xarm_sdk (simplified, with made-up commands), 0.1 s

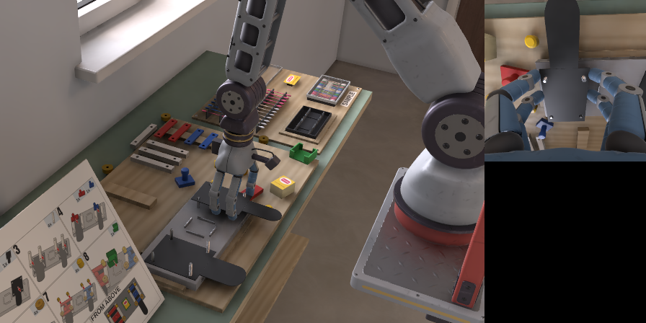R 660 -16 59, 1 0 -100, 0 100 0, 69, tips 18 -43 147, 18 42 147, -18 42 147, -18 -42 146. Camera 245 1003 899, 30 -77 -56, -91 -40 6
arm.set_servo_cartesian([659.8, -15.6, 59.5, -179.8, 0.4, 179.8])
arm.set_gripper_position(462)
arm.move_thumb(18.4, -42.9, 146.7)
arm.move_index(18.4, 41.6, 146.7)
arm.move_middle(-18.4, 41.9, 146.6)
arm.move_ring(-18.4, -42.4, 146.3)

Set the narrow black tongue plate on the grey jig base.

arm.set_servo_cartesian([660.0, -15.6, 54.7, -179.8, 0.4, 179.8])
arm.set_gripper_position(361)
arm.move_thumb(18.4, -40.0, 145.8)
arm.move_index(18.4, 35.8, 146.7)
arm.move_middle(-18.4, 35.0, 145.8)
arm.move_ring(-18.4, -35.5, 145.8)
